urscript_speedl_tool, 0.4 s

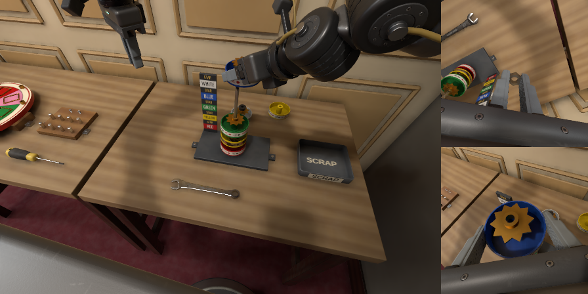R 54 250 435, -41 57 71, 86 0 51, 83. L -206 251 483, 0 100 0, -62 0 78, 16. Base. Head 15 50. Camera 567, 0 77 64, 100 0 0

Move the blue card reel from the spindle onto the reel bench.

speedl(in_tool([-0.132, 0.009, -0.112, 0.25, 0.01, -0.17]), a=5) # right
rq_move(69) # right
speedl(in_tool([0.000, 0.000, 0.000, 0.00, 0.00, 0.00]), a=5) # left
rq_move(255) # left
set_base([0.000, 0.000, 0.000])
set_head([0.00, 0.00])
